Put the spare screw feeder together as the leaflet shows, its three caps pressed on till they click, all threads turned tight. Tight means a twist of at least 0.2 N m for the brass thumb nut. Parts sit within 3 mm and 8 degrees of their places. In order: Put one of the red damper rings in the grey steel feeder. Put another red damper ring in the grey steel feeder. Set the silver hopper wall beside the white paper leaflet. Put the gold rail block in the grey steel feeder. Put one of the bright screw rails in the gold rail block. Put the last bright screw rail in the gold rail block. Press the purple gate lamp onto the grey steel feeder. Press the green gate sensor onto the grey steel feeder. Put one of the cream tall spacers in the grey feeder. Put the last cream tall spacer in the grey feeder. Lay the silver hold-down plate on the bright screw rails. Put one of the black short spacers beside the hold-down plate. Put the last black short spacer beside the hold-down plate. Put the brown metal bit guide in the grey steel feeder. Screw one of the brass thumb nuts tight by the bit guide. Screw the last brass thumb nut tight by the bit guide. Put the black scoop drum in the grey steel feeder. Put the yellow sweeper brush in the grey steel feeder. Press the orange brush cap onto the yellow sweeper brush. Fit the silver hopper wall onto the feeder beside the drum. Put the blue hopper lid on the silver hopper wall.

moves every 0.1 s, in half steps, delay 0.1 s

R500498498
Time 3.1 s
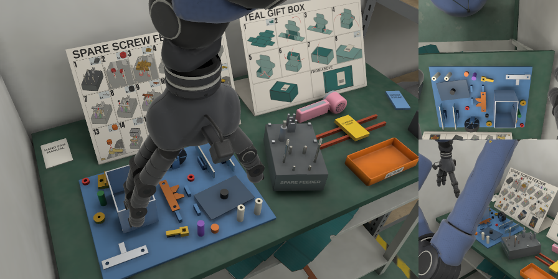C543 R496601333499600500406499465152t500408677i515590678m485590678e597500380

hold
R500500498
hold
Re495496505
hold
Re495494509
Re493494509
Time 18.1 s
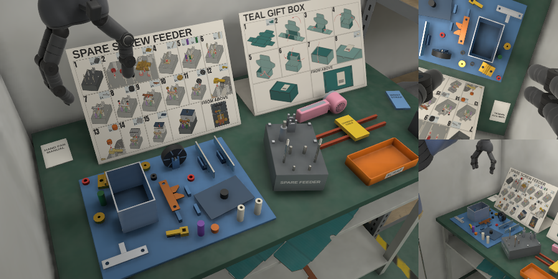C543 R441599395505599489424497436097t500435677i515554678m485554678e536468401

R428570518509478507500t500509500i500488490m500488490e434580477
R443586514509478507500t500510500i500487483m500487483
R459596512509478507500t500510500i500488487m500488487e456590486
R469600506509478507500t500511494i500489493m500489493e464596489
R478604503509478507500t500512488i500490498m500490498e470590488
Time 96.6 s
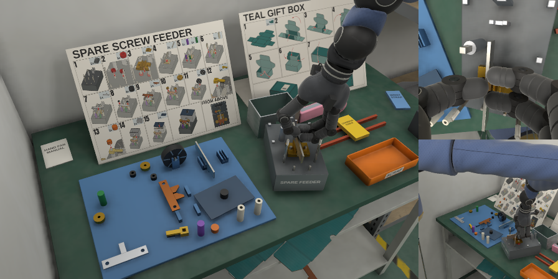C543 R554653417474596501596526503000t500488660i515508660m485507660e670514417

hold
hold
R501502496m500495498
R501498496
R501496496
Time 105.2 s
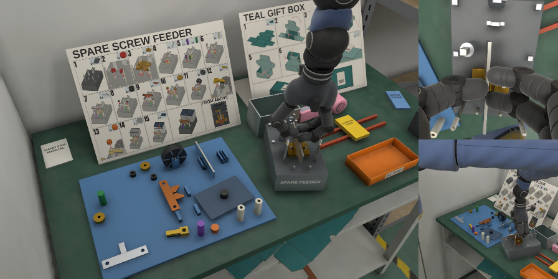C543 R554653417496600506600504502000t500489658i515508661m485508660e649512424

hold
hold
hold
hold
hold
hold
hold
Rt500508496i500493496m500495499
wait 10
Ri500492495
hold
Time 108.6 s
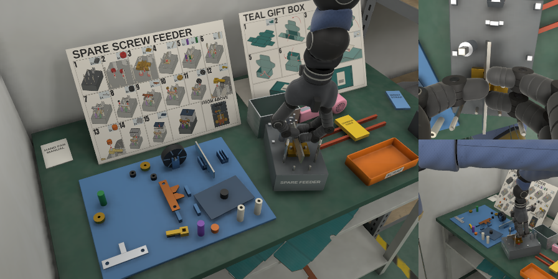C543 R554653417496600506600504502000t500489658i515507660m485508661e650512424

hold
hold
R500496498
hold
hold
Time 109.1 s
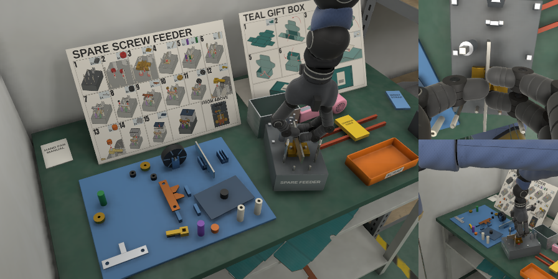C543 R554653417496600506600504502000t500490659i515507660m485508661e650512424

Rm500494497
hold
R500494498
hold
R500494498497500496500
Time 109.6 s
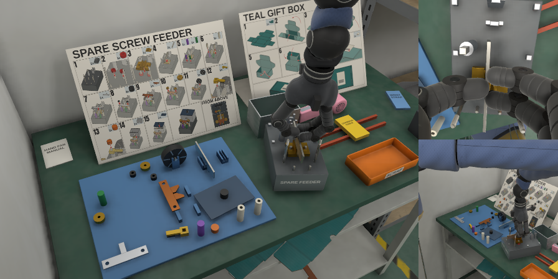C543 R554652417496600506600504502000t500489659i515507660m485508661e650511424

R500494498497502492500
R500494498497502492500
R499496496495502493500
R499496496497502494500
hold
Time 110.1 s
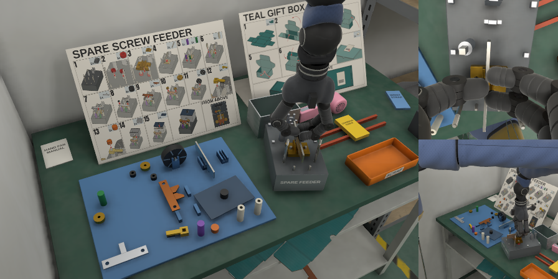C543 R554652417502600502600498500000t500489659i515507660m485508661e645511426

hold
R502498498500500502500
R500498498499498504500
R500498498499498506500
R501498496501500506500
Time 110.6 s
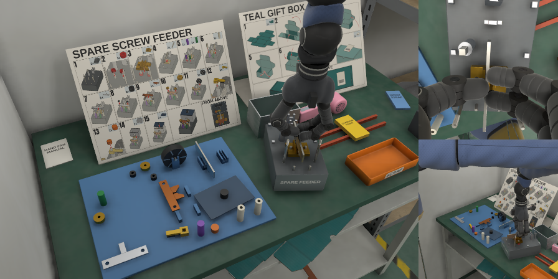C543 R554652417499600502600500501000t500489659i515508660m485508661e647511425

R501500496501500504500
hold
R500500498
R500502498
hold
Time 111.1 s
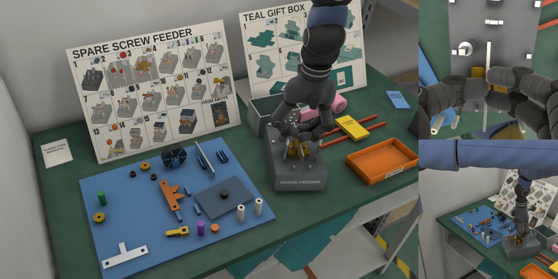C543 R554653417498600502600502501000t500489659i515508660m485508661e648512425

R502500498
hold
hold
Rt500507495i500493495m500493495
hold
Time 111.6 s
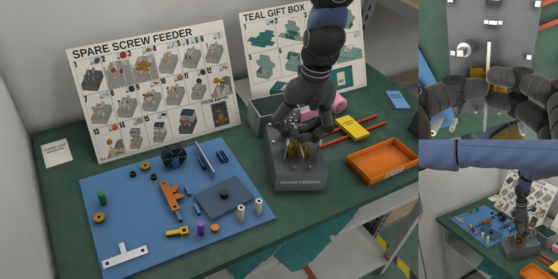C543 R554654417498600502600502501000t500489659i515508661m485508661e649512425

hold
R499500496
R499502496500500502500
R499504496
R502504498
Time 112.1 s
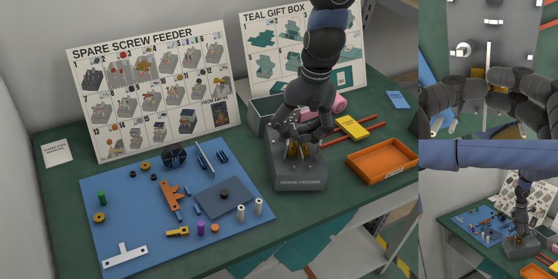C543 R554655417497600502600503501000t500488659i515507660m485508661e649513425

R500500498
hold
hold
hold
Rt500504498i500497498m500497498
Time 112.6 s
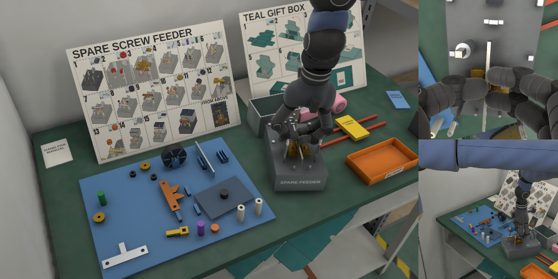C543 R554655417497600502600503501000t500488659i515508660m485507661e649513425

Rt500501500i500499500m500499500
Rt500498500i500502500m500502500
Rt500497500i500503500m500503500
Rt500495500i500505500m500505500
Rt500493500i500509500m500509500
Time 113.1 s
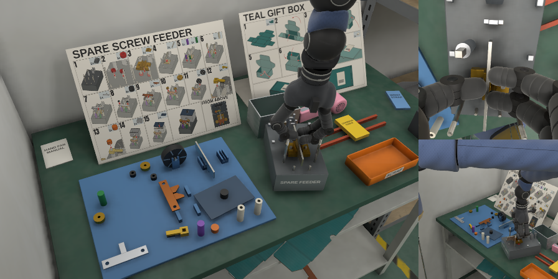C543 R554655417497600502600503501003t500485659i515510660m485510661e649513424

Rt500495499m500508499
Rt500498499
hold
hold
R499490496
R499478496
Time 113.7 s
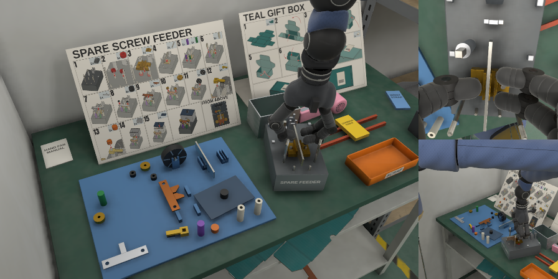C543 R554655417497600502600503501015t500481658i515518660m485518660e649513424

R500462498e512480498
R500448498
R497434496
R489422495500504500500
R477430497500520498500
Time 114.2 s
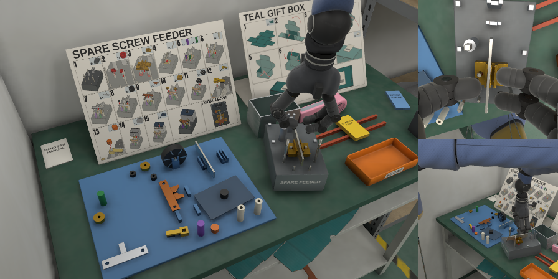C543 R554642417496600502600504501015t500481658i515518660m485518660e653506423

R461458497500540498500
R451480498498552498500e449492513
R453488498498556498500m500499500
R457490496500558498500
R461494493500558498500
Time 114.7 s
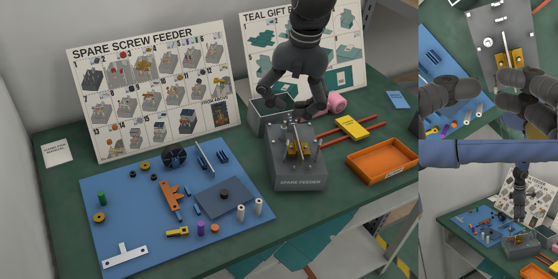C543 R543633417498600502591503459015t500481658i515518660m485518660e641504427

R459494495500556500500e459502508
R459494495500556500500
R459494495500558500500
R459496497500558498500
R459498495500556498500
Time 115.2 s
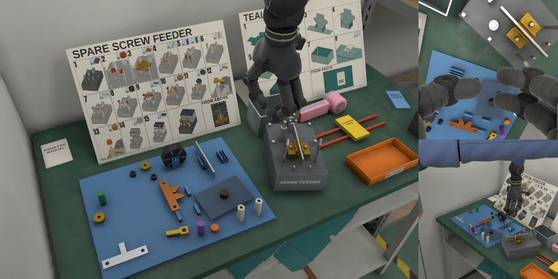C543 R532633417500600502555502417014t500481658i515518660m485517660e629506429

R459498495502556500500e458506506
R459498495502556500500e458504504
R459498495502556500500
R459500495502556500500
R459502495502558500500
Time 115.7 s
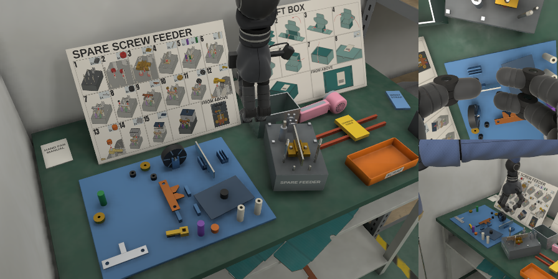C543 R520633416501600502504502400014t500481658i515518660m485517660e616508429

R459506497502558500500
R459508497502556500500e458514500
R461510495502556500500e455516498
R461512495504556499500e457516498
R465518497504556499500e449498497
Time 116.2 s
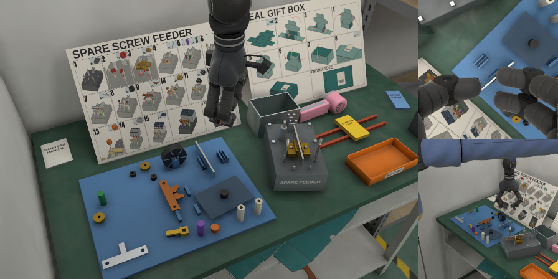C543 R509636416503600502450503413014t500481658i515518660m485517660e604511429

R469524496502556500500e455500498
R467522496504556501500e463514495
R473534496504558499500e467536494
R473546498502546502500e471542494
R481572494502526500500e469554492
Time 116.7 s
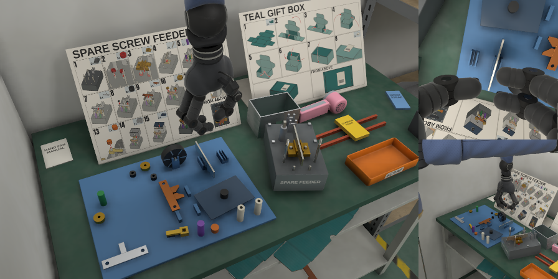C543 R500645416505600502413506452014t500481658i515518660m485517660e592517428

R485572496502512500500e475550491
R494566497e483544492
R499554496e495534495
R501536496e497524496
R502520498
